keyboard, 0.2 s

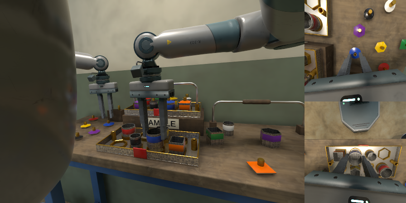R -3 189 422, 1 100 -1, -88 1 48, 52. L -241 201 705, 1 100 -1, -100 1 8, 31. Camera 256, -1 20 98, 100 6 0

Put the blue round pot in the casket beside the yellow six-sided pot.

R> f6 x10 L> f7
